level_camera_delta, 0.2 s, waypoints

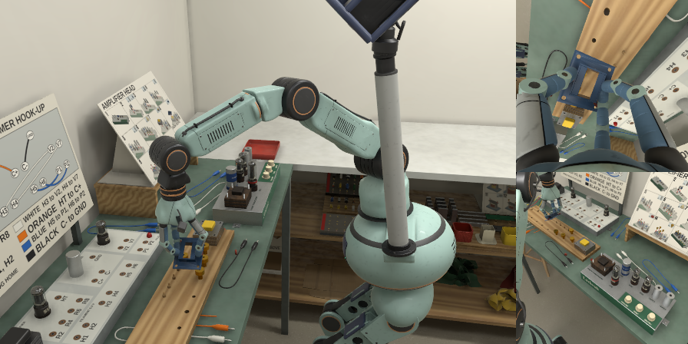R -203 681 1013, 0 100 0, -98 0 20, 26, tips 0 -48 147, 6 4 145, -6 5 146. Base. Camera 1668, -1 42 91, 100 1 0

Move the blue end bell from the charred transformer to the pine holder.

R490527464499500501485t500513498i490493493m512492492 B500500500
